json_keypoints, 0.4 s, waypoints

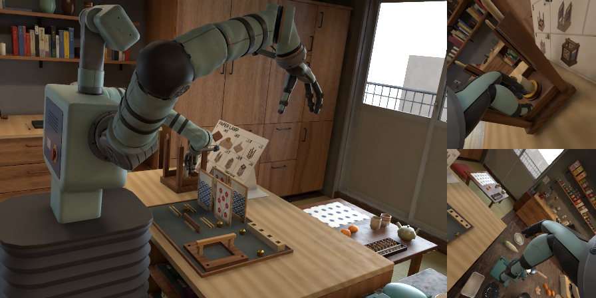R 380 -408 525, 0 0 -100, 100 0 0, 81, tips 13 -10 103, 18 89 104, 3 89 105. L 549 388 101, 2 6 -100, -3 -100 -7, 20, tips 13 -24 104, 18 -56 105, 4 -56 104. Base. Camera -251 -1069 664, 53 80 -27, 84 -53 8
{"right": {"points": [379.7, -408.0, 645.3, 329.8, -407.7, 525.1, 430.4, -407.9, 525.4], "thumb": [12.6, -10.3, 103.3], "index": [17.8, 89.0, 104.3], "middle": [3.4, 89.5, 105.3]}, "left": {"points": [546.4, 380.1, 221.0, 548.6, 367.9, 100.0, 549.8, 407.6, 102.6], "thumb": [12.8, -23.8, 104.4], "index": [17.7, -56.2, 104.8], "middle": [3.8, -56.2, 104.4]}, "base": [0.0, 0.0, 0.000]}

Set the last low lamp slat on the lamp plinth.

{"right": {"points": [379.3, -408.2, 645.3, 329.4, -407.8, 525.1, 430.0, -408.1, 525.4]}, "left": {"points": [534.8, 341.9, 307.9, 528.4, 328.0, 187.1, 545.1, 365.8, 189.0], "thumb": [12.8, -22.1, 104.4], "index": [17.7, -55.9, 104.8], "middle": [3.8, -56.2, 105.4]}, "base": [-0.2, 0.0, 0.000]}
